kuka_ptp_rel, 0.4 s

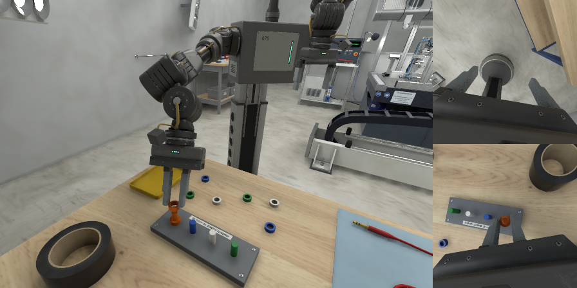R joints 69 38 -42 41 -64 -42 89, 734 -531 77, 44 -19 -88, -39 -92 0, 24. L joints 137 -9 -126 100 -39 39 -159, 457 -26 257, 0 0 -100, 0 -100 0, 110. Torso joints 751. Camera 1084 -534 390, -86 23 -45, 25 97 3

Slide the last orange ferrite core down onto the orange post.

R: PTP_REL {A1 -1.07, A2 -0.23, A3 -0.35, A4 -0.66, A5 2.00, A6 0.77, A7 -1.17}
R: GRIP(14.8)
